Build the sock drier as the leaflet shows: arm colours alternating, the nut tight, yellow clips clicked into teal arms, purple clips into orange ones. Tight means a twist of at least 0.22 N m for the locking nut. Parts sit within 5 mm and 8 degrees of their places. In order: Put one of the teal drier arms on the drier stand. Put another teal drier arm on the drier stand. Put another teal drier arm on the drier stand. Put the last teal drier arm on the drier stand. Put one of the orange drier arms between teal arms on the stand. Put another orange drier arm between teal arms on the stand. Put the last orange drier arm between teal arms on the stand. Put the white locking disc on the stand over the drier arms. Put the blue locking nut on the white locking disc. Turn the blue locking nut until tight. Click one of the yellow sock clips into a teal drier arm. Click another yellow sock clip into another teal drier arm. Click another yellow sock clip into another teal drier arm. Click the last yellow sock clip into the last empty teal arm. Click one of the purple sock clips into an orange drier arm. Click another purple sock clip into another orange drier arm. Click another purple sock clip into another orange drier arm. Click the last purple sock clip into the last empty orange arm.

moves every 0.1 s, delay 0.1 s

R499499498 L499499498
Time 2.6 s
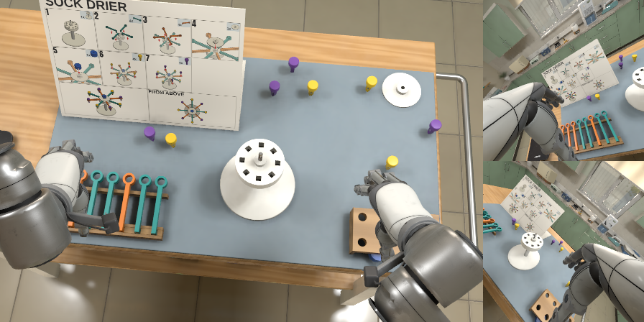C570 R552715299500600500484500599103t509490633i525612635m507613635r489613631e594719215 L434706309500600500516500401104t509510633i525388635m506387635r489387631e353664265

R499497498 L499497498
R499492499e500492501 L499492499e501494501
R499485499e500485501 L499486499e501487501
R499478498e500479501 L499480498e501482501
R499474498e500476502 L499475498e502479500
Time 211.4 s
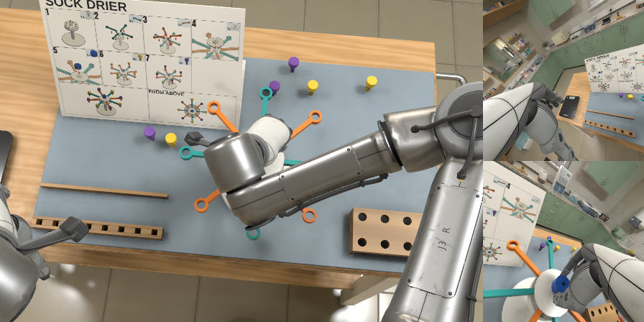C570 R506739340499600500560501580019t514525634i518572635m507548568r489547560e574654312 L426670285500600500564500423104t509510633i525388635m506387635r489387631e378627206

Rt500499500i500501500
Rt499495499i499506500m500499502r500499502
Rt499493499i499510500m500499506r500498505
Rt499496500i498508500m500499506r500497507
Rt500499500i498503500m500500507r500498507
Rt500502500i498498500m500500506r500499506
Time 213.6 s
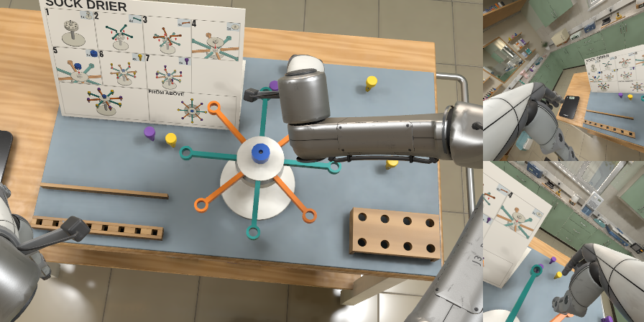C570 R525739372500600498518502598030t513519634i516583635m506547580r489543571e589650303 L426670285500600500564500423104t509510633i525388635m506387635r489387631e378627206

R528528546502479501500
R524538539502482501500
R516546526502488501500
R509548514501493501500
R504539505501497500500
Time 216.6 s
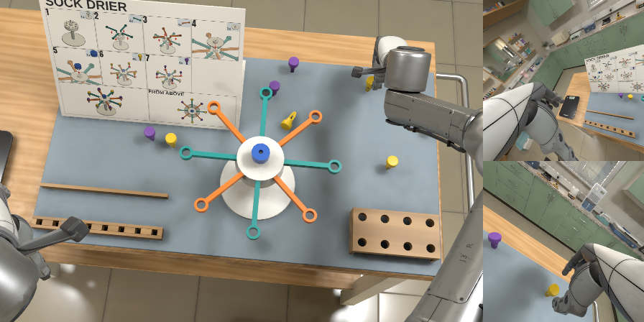C570 R574768399500600500515500599030t513519634i516583635m506547580r489543571e591665303 L426670285500600500564500423104t509510633i525388635m506387635r489387631e377627206

Re494504504
hold
hold
hold
hold
hold
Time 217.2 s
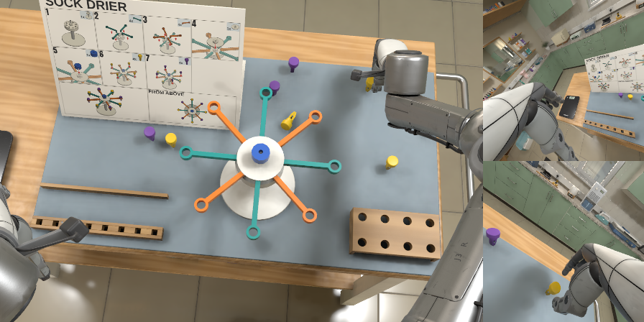C570 R574769399500600500515500599030t513519634i516583635m506547580r489543571e590666304 L426669285500600500564500423104t509510633i525388635m506387635r489387631e378627206

R499507499t501503501i500496500
R499514499t501505501i500495500
R499513498i500495500
R500508498t501505500i500495500
R500503498t501505500i500495500
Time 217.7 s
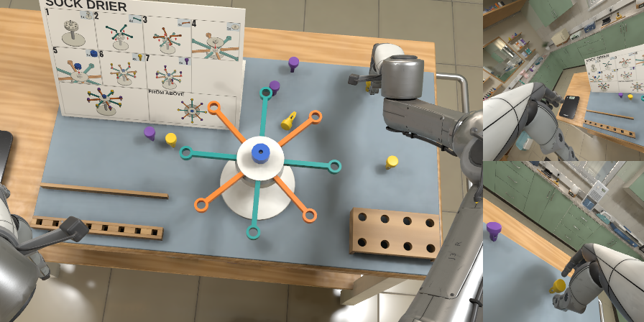C570 R574775399500600500515500599023t514523635i516578636m506547580r489543571e589670305 L426670285500600500564500423104t509510633i525388635m506387635r489387631e378627206

Rt501505500i500495500
Rt501505500i500495500
R500499498t501505500i500494500
Rt501505500i500494500
R500499498500500501500t501505500i500494500
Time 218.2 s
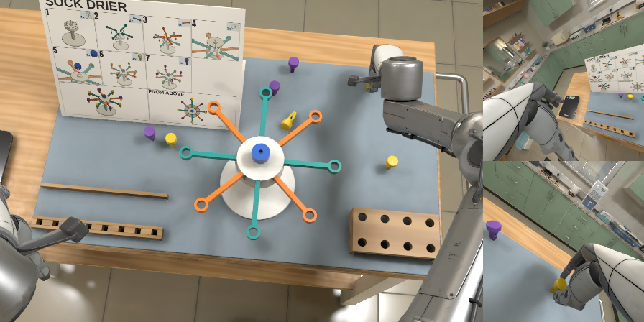C570 R574775399500600500515500599012t515531635i517571636m506547580r489543571e589671305 L426670285500600500564500423104t509510633i525388635m506387635r489387631e377627206

Rt500501500i499498500
R500497498t501507498i501493498m500500499
R500490498t501513496i502487496m501500497r500500497
R498481498t502518494i503482494
R490472495501496500500t501517494i502483494m500500497r500500497
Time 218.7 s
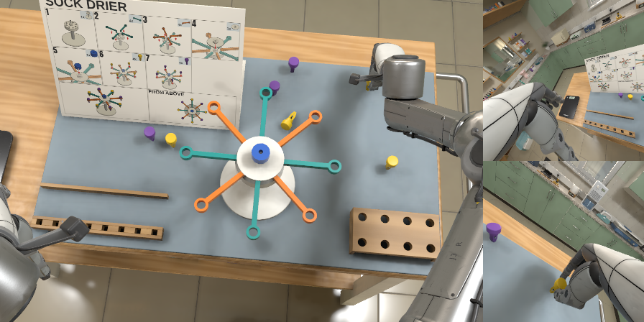C570 R574773399499600500515500599008t516533634i517568636m507547578r489543569e589670305 L426670285500600500564500423104t509510633i525388635m506387635r489387631e378627206

R480466491500490500500t501518495i502482494m500500497r500500497
R467461486500485500500t501518495m500500497r500500497
R458460483500481500500t501518495m500500497r500501497
R452461482500478500500t501518494m500500497r500501497
R449463481499476500500t501518494m500500497r500501497
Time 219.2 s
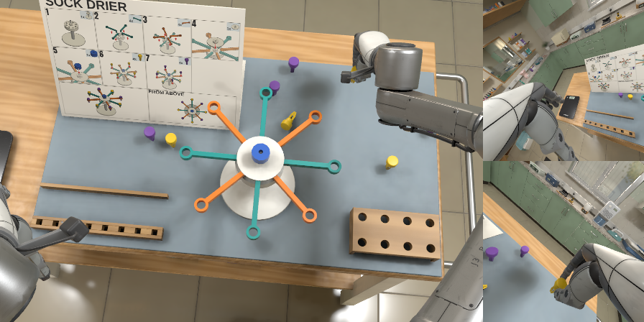C570 R559755394500600501491499600008t516533634i516568635m507547574r489544565e594657301 L426669285500600500564500423104t509510633i525388635m506387635r489387631e377627206

R448465480499475500500t501518494m500500497r500501497
R447465480499476501500t501518495m500500497
R447466480499476501500t501518495i503482494m500500497r500501498e491484503
R447467480499475500500t501518495m500501497r500501499e488485505
R447469480500475500500t501518494r500501499e486488507
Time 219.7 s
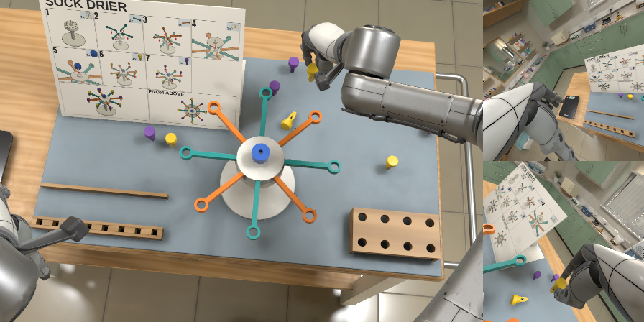C570 R531737385500600501449499586008t516533634i516568635m507547569r489546561e594647299 L426669285500600500564500423104t509510633i525388635m506387635r489387631e378627206

R449474480499477500500t501518494
R458484484499481500500t501518494
R467495487499485501500t501518494
R482505492500491501500t501517495
R493511496t501517495
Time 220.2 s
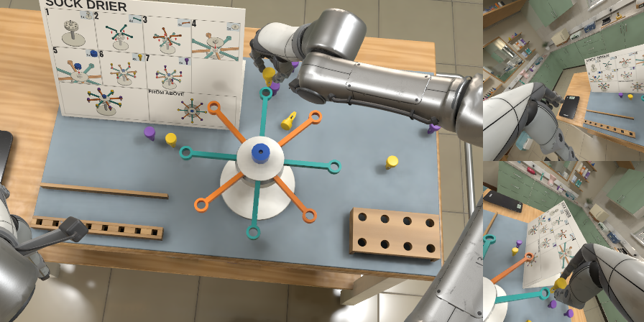C570 R510729377499600500423500563008t516533634i516568635m507548568r489546560e587644302 L425670285500600500564500423104t509510633i525388635m506387635r489387631e378627206

R499508498t500518495
Rt500518494
Rt500518494
R500499497t500518494
Rt500518494
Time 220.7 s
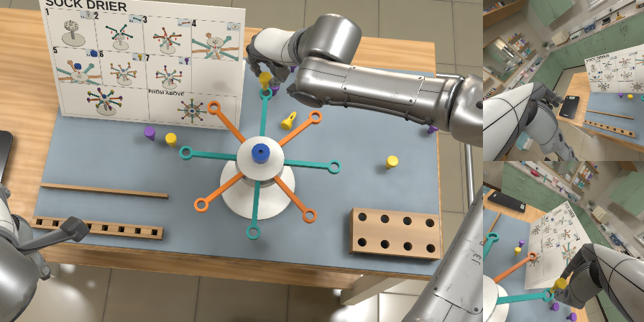C570 R509732377499600500422499562008t516533634i516568635m507548568r489546560e586645304 L426669285500600500564500423104t509510633i525388635m506387635r489387631e378627206

R503501496501500501500t500518495
R505503495502500502500t500518495
R504503495502500502500t500518495
R501504496t500518494
R499506497t500518494
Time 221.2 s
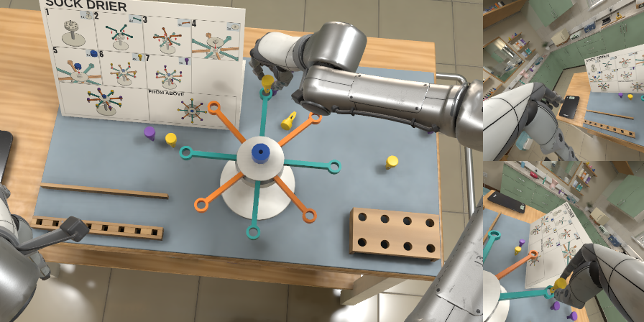C570 R510734376497600502422496562009t516533634i516568635m507548568r489546560e588645302 L426669285500600500564500423104t509510633i525388635m506387635r489387631e378627206

R499509498t500518494
R499510499t500518494
R500511499t500518494
R500511498t500518494
R499510497t500517495
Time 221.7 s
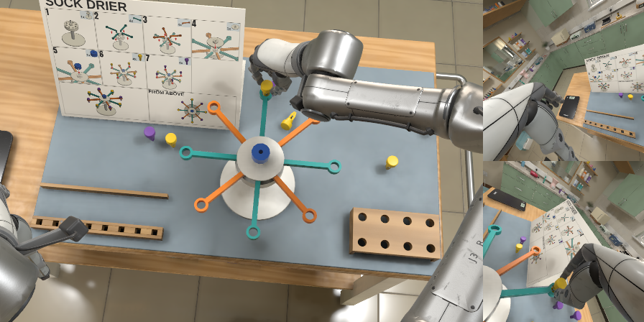C570 R510739376497600502422497563008t516533634i516568635m507548568r489546560e587647304 L425670285500600500564500423104t509510633i525388635m506387635r489387631e378627206

R498508497t500518495
R499508498t499518495
R499508498t499518495
R499508498t499518494
Rt499518494
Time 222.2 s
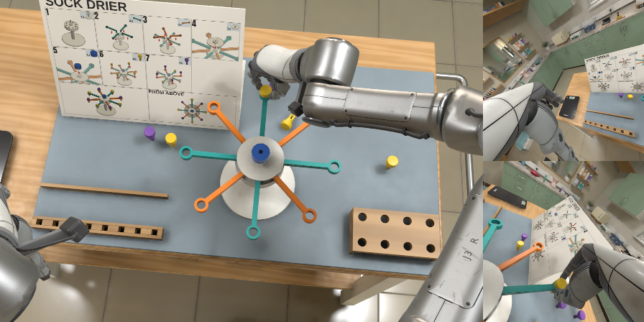C570 R510744376497600502422496562009t516533634i516568635m507548568r489546560e586650305 L426670285500600500564500423104t509510633i525388635m506387635r489387631e378627206

Rt499518494
R500498497t499517495
R500496497t499517495
Rt499517495
Rt499517495
Rt499518494
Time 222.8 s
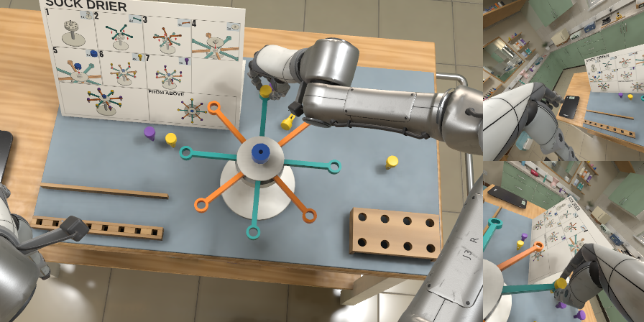C570 R510744376497600502422496562008t516533634i516568635m507548568r489546560e586650305 L426670285500600500564500423104t509510633i525388635m506387635r489387631e378627206

Rt499518494
R499498497t499513496i502486496
R499499497t500504499i501495499
R499500497500501500500t500499500i500501500
hold
R500498497t500499500
R500489498t500499500i500500499
R501481498t500497500i500502500
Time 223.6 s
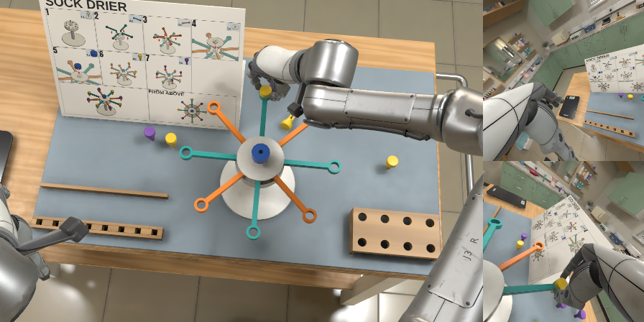C570 R510744376497600502422496563011t515532634i516570636m507548568r489546560e586650305 L426669285500600500564500423104t509510633i525388635m506387635r489387631e378627206

R507478495500502500500t499494500i500506500m500499503r500499503
R515482491500506500500t499491500i500509500m500500505r500498506
R531491486500513499500t498490500i500510500m500500507r500497507
R545501481500519499500m500500507r500498507
R554509478500522500500i500504500m499500506r500499505
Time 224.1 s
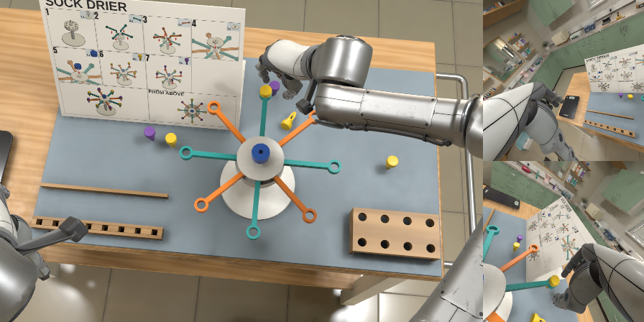C570 R517736373498600502429497571024t514523634i516579635m507548573r489544566e593646299 L425670285500600500564500423104t509510633i525388635m506387635r489387631e378627206

R557514477499524500500m499499505
R558518476499525500500
R557519477499525500500r500500501
R557520477499524500500
R557522477499524500500
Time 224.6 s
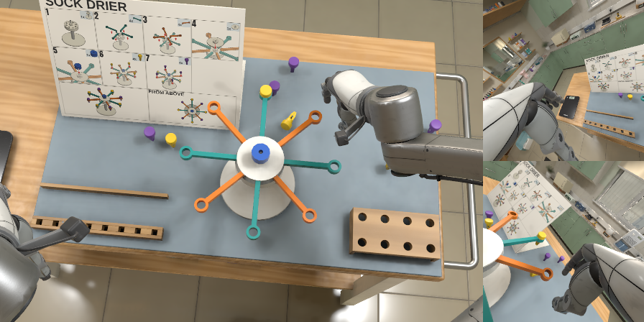C570 R547744362499600502466498594029t513519634i516583635m506547580r489543571e607642285 L426669285500600500564500423104t509510633i525388635m506387635r489387631e378627206

R555525477499523500500
R553529479499522500500
R545533482499519500500
R535535486499515500500
R520531491499509500500
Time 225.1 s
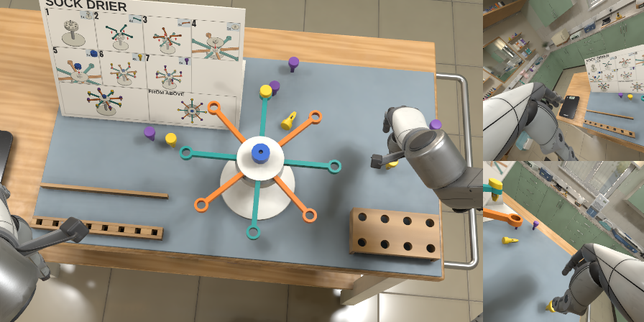C570 R576759351500600501506499600030t513519634i516583635m506547580r489543571e610641281 L426669285500600500564500423104t509510633i525388635m506387635r489387631e378627206

R508523495500504500500
R502512497
hold
hold
hold
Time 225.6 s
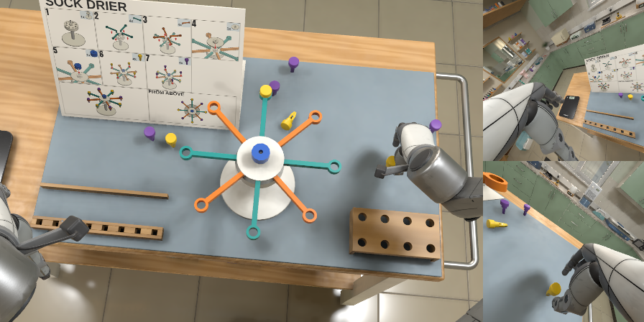C570 R581770349499600501515500599030t513519634i516583635m506547580r489543571e608646285 L426670285500600500564500423104t509510633i525388635m506387635r489387631e377627206

hold
hold
hold
hold
hold
R500507499t501504500i500496500
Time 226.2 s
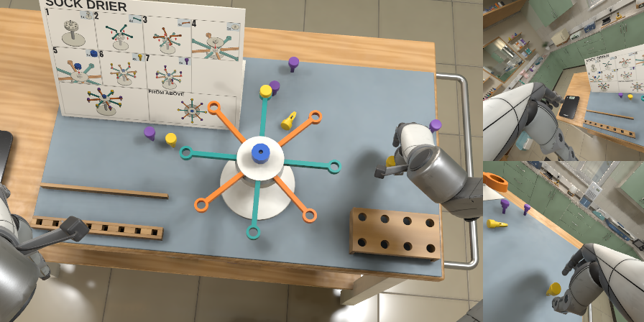C570 R581769349500600500515500599030t513519634i516583635m506547580r489543571e608646285 L426670285500600500564500423104t509510633i525388635m506387635r489387631e378627206

R500514499499501499500t501506500i500495500
R500514499i500495500
R500509499t501505500i500495500
Rt501504500i500495500
R500500498t501504500i500495500
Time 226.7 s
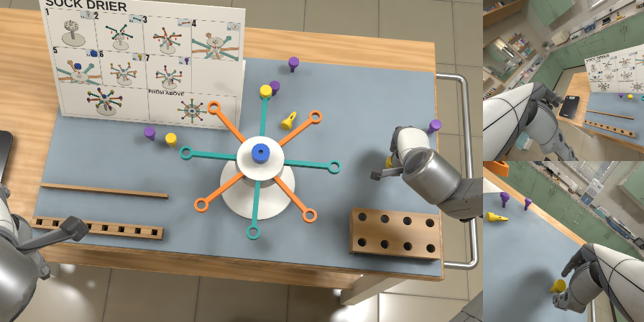C570 R581775349500600499516501599021t514525634i517578636m506547580r489543571e607650288 L426670285500600500564500423104t509510633i525388635m506387635r489387631e378627206

Rt501505500i500495500
Rt501505500i500495500
Rt501505500i500494500
Rt501504500i500494500
Rt500502500i499496500
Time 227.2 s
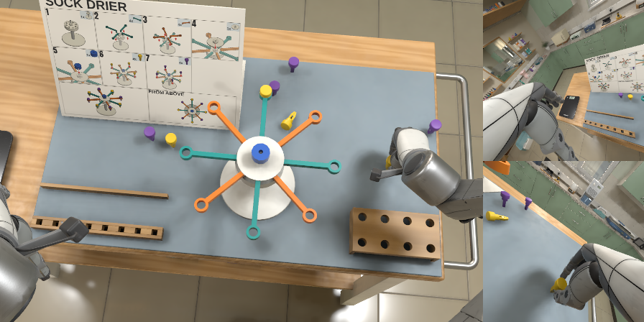C570 R581776349500600499516500599011t515532634i517571636m506547580r489543571e607651288 L426670285500600500564500423104t509510633i525388635m506387635r489387631e378627206

R500497499t500506498i500493498r500500499
R500491498t501513496i502488496m500500497r500500497
R499482498t502518494i503483494
R494473497501497500500t502518494m500500496r500500497
R488466495500493500500t501518494i502483494m500500497r500500497
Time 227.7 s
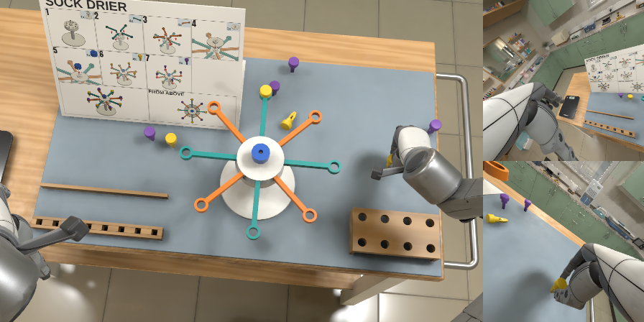C570 R581772349500600499516500599008t516533634i517568636m506547578r489543569e608648286 L426670285500600500564500423104t509510633i525388635m506387635r489387631e378627206

R479459492500489500500t501518495m500500497r500500497
R471454489500485501500t501517495m500500497r500501497
R466453487500482501500t501517495m500500497r500501497
R463454487500480500500t501518495m500500497r500501497
R461455487500479500500t501518495m500500497r500501497
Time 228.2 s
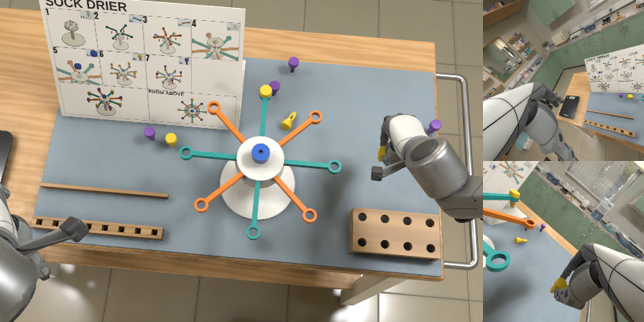C570 R569751345500600500493500600008t516533634i516568635m507547573r489544564e611635275 L426670285500600500564500423104t509510633i525388635m506387635r489387631e378627206

R460457486499479501500t501518495m500500497
R462462486499480501500t501518495m500500497r500501498
R465469488500481501500t501518494m500501498r500501499
R472481490500485500500t501518494m500501498r500502499
R481494493500489500500t501518494
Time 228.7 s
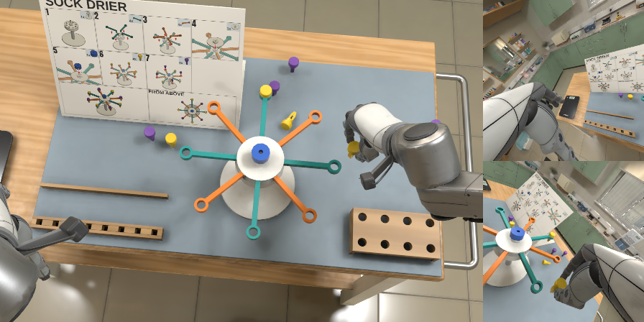C570 R549730339500600500457500590008t516533634i516568635m507547569r489545561e611625268 L425670285500600500564500423104t509510633i525388635m506387635r489387631e378627206

R490506495t501517495
R497512498500498501500t501517495
R500509498t501517495
R500502498t501518494
Rt501518494
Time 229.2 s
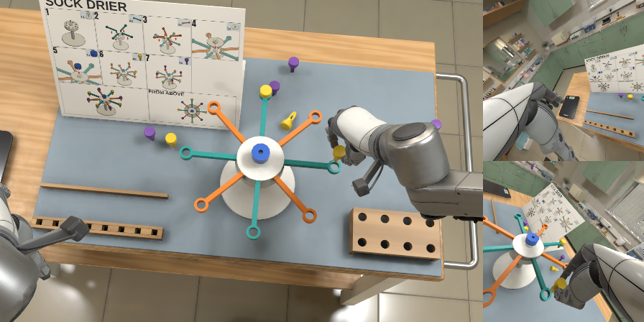C570 R543732337500600500448500586008t516533634i516568635m507548567r489547560e610627271 L426670285500600500564500423104t509510633i525388635m506387635r489387631e378627206

Rt501518494
R500499497t500517495
R501500495501500502500t500517495
R501500491501500503500t500517495
R501500492t500518494
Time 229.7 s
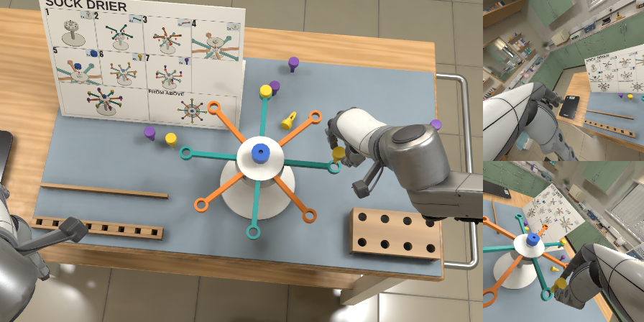C570 R543732337499600500448499586008t516533634i516568635m507548567r489547560e611628270 L425670285500600500564500423104t509510633i525388635m506387635r489387631e378627206

Rt500518494
Rt500518494
Rt500517495
Rt500517495
Rt500517495
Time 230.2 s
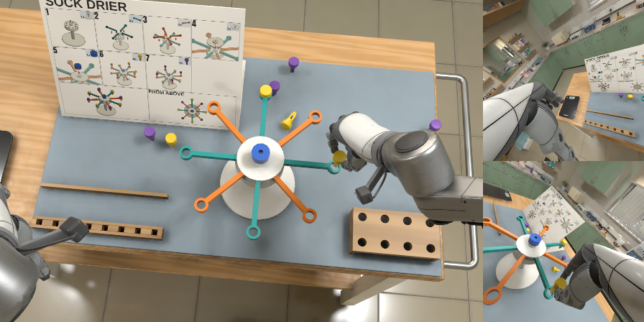C570 R543732335497600501448498585008t516533634i516568635m507548567r489547560e612628269 L426670285500600500564500423104t509510633i525388635m506387635r489387631e378627206

Rt500518494
Rt500518494
Rt500518494
R500499498t500517494
Rt500517495
Rt500517495
Rt500518495
Rt500518495
R501500498501500501500t500518495
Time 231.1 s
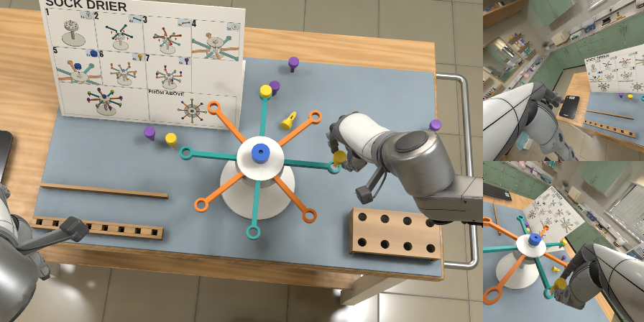C570 R543732335497600501448498586009t516533634i516568635m507548567r489547560e612628269 L426670285500600500564500423104t509510633i525388635m506387635r489387631e378627206

R501503499502500501500t499518494
R500506499502500501500t499518494
R500509499t499518494
R500510498t499518494
R500511498t499518494
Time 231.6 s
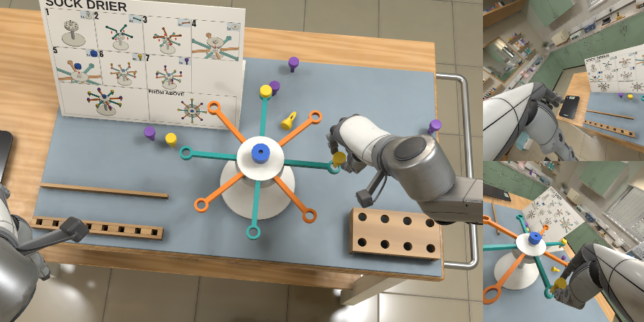C570 R544735335496600503448496585008t516533634i516568635m507548567r489547560e613631270 L426669285500600500564500423104t509510633i525388635m506387635r489387631e378627206

R500511498t499517494
R500511499t499517494
R500510499t499518495
R501508499t499518495
R500507499t499518495
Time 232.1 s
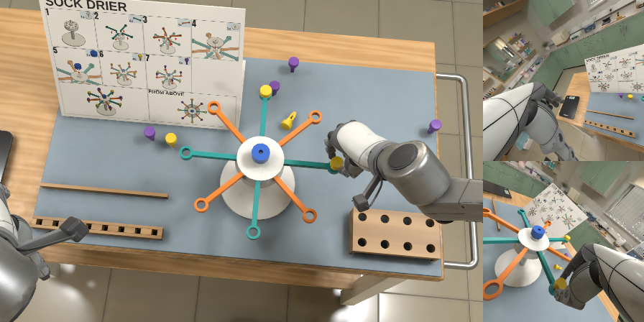C570 R544742335496600503448496585008t516533634i516568635m507548567r489547560e612634273 L426670285500600500564500423104t509510633i525388635m506387635r489387631e378627206

R500507498t499518494
R500505499t499518494
Rt499518494
R500499498t499517495
R500496498t498517495
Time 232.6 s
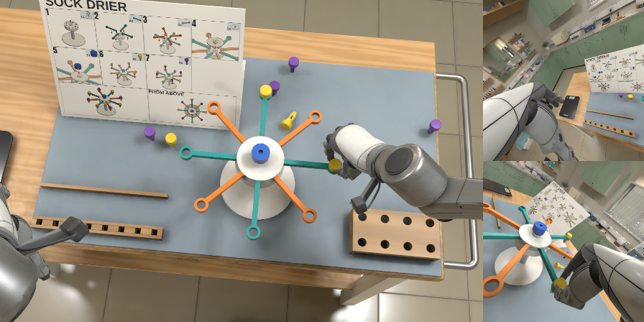C570 R544745335496600503448496585008t516533634i516568635m507548567r489547560e612636275 L426670285500600500564500423104t509510633i525388635m506387635r489387631e378627206

Rt498517494
R501496499t498517494
Rt498517494i503483494
R501497498t498517495
Rt498517495
Rt499509498i501491498
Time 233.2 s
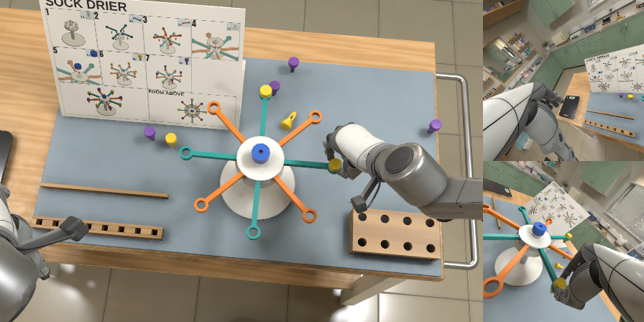C570 R544744335496600503448496585008t516533634i517568635m507548567r489547560e612636275 L425670285500600500564500423104t509510633i525388635m506387635r489387631e378627206

R500499498501501500500t500500499i499500500
Rt500499500
R501499498i500500499
R501494498t500499500i500500499
R500485499i500501500
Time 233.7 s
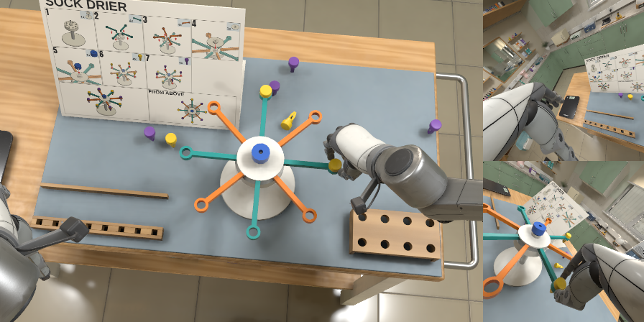C570 R544744335496600503449495586011t515532634i516570635m507548567r489547560e612636275 L426669285500600500564500423104t509510633i525388635m506387635r489387631e378627206

R501477500500499500500t499496500i500505500m500500501
R503474503499498501500t499492500i500508500m500500502r500498505
R509479513498496502500t499492500i500508500m500499507r500499505
R516489526497492503500i500505500r500499506
R523497539496489504500m500500507r500499506
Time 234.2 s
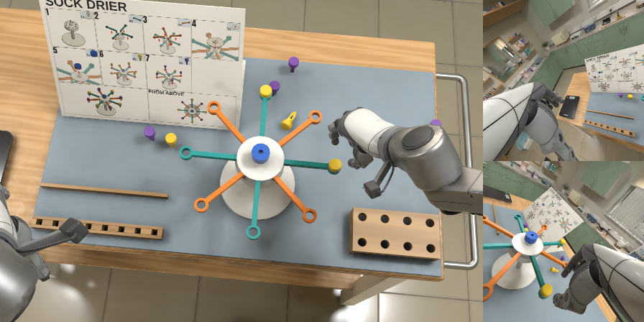C570 R546734340494600501445496583022t514524634i516578635m507547572r489546565e613630270 L425669284500600500564500423104t509510633i525388635m506387635r489387631e378627206

R528501548494488505500m500500506
R528505552493487506500m500500505r500498504
R524509551492485507500
R513517547491485507500m500500502
R497529539491487506500
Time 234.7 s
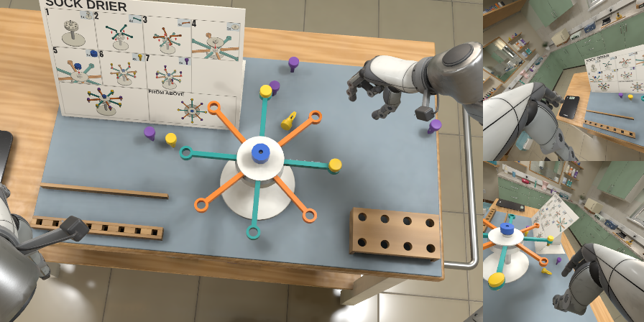C570 R559737366485598485426499567024t514523634i516579635m507547579r489543571e608642284 L426670285500600500564500423104t509510633i525388635m506387635r489387631e378627206

R480538531491488505500
R467542523491490505500
R461543516492492505500
R461540510494493504500
R464534504496494502500
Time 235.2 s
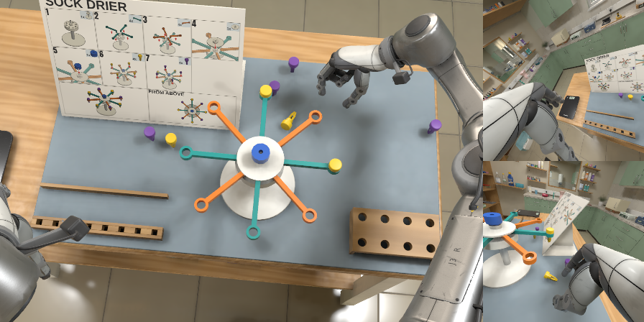C570 R546759379479591465414500551024t514522634i516579635m507547580r489543571e589681304 L425670285500600500564500423104t509510633i525388635m506387635r489387631e377627206

R467527498
R471521495500499500500
R474518492
R477516491
R481513492
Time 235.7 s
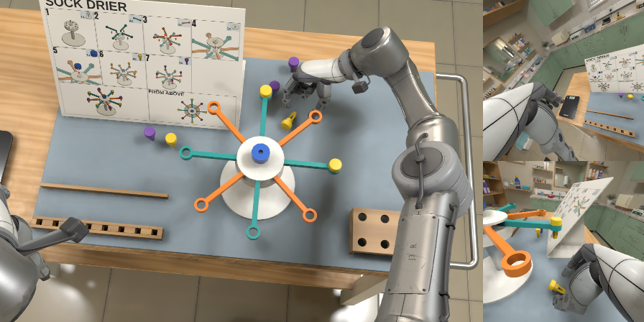C570 R529772378479590461412500547024t514522634i516579635m507547580r489543571e572697309 L426669285500600500564500423104t509510633i525388635m506387635r489387631e378627206

R487509494
R493503496
hold
hold
hold
